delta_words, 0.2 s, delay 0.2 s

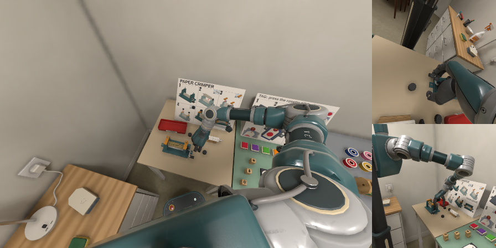R 85 679 283, 1 100 5, -57 5 -82, 38, tips 15 21 124, 24 73 125, 6 73 125, -10 40 66, -21 40 59. Base. Head -17 57. Camera 778, 0 84 54, 100 0 0

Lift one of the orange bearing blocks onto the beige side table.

R left 44 up 27 away 10 tipaway 4 cw 37 tipleft 3 open 1t500500500i500500500m500500500r500500500l500499501 B500500500
